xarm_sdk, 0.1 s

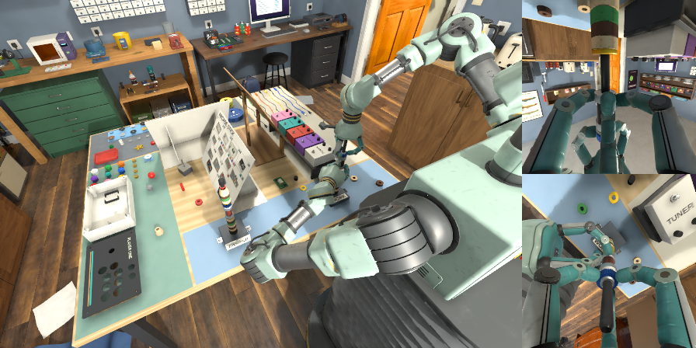R 461 -51 244, 0 0 -100, 35 -94 0, 25, tips 0 -23 132, 16 10 132, -18 11 132. L 463 -46 195, 58 -80 -18, 65 58 -49, 27, tips 0 16 138, 20 -16 151, 19 10 120. Base. Camera -75 504 857, 66 -27 -70, -42 -91 -5
right.set_servo_cartesian([460.8, -51.3, 244.3, -180.0, 0.2, 20.2])
right.set_gripper_position(151)
right.move_thumb(0.0, -22.6, 131.9)
right.move_index(15.8, 9.8, 132.4)
right.move_middle(-17.8, 10.7, 132.2)
left.set_servo_cartesian([462.7, -45.8, 195.5, -109.8, 58.7, -161.3])
left.set_gripper_position(159)
left.move_thumb(0.0, 16.3, 138.4)
left.move_index(19.8, -16.4, 150.8)
left.move_middle(19.5, 10.1, 119.9)
base.move(0.0, 0.0, 0.0)

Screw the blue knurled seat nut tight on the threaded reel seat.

right.set_servo_cartesian([459.7, -51.2, 245.1, -179.9, 0.2, 20.3])
right.set_gripper_position(161)
right.move_thumb(0.0, -24.6, 131.9)
right.move_index(16.8, 9.8, 132.4)
right.move_middle(-18.8, 11.7, 132.2)
left.set_servo_cartesian([459.6, -48.3, 196.1, -109.4, 58.4, -161.2])
left.set_gripper_position(70)
left.move_thumb(0.0, 2.9, 130.2)
left.move_index(9.0, -2.7, 145.5)
left.move_middle(19.3, 9.8, 120.3)
base.move(0.1, -0.1, 0.0)
